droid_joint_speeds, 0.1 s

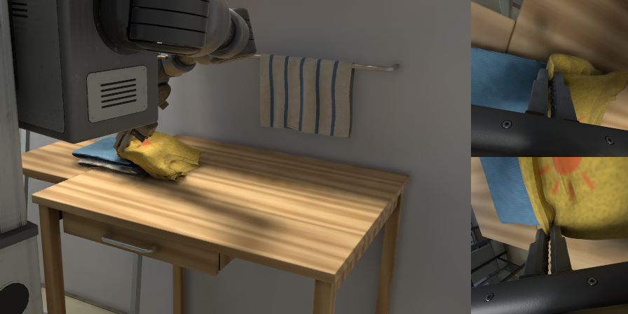R joints 80 -20 -111 65 -35 0 -18, 452 277 80, 1 57 -82, 26 -79 -55, 5. L joints 90 46 -115 93 -47 -10 -25, 602 339 81, 32 -11 -94, 30 -93 21, 6. Torso joints 738. Base. Camera -539 -828 524, 77 57 -31, 60 -80 3

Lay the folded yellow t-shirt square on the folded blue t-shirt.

[0.00, 0.06, 0.00, 0.05, 0.00, -0.02, 0.01, 0.95, -0.02, -0.08, 0.01, -0.06, 0.00, 0.03, -0.02, 0.95, 0.000, 0.007, 0.000, 0.10]
